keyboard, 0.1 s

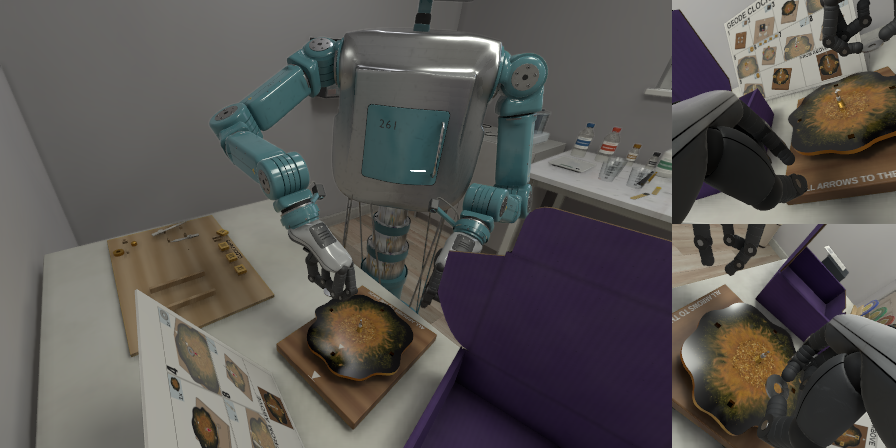R 7 389 422, 0 100 -3, 72 -2 -69, 10, tips 17 29 107, 18 63 109, 7 44 66. L 191 411 447, -34 93 -13, 35 25 90, 5, tips 15 -32 124, 16 -61 125, 6 -44 75. Base. Camera 1288, 2 50 87, 100 -5 0

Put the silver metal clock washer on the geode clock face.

R> d13 f4 s8 x10
